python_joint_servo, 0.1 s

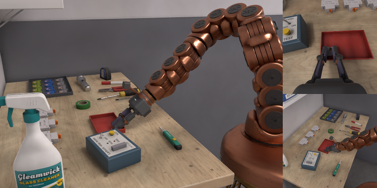R joints -7 8 32 36 9 -7 89, 549 204 22, 55 56 -62, 71 -71 0, 16. Torso joints 568. Camera 118 972 472, 38 -86 -35, -91 -41 1
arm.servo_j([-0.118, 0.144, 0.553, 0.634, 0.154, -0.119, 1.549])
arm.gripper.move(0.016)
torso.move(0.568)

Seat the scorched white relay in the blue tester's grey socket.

arm.servo_j([-0.120, 0.138, 0.546, 0.632, 0.165, -0.115, 1.553])
arm.gripper.move(0.010)
